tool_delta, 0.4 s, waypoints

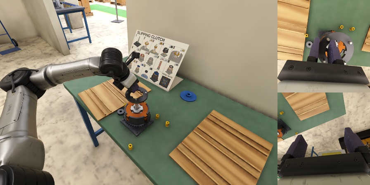R 320 177 109, 0 100 0, 51 0 -86, 94. L -28 369 467, 36 86 36, 68 2 -74, 23. Base. Camera 569, 0 65 76, 100 0 0

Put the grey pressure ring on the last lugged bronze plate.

R500500500 L470505539500499495490 B500500500
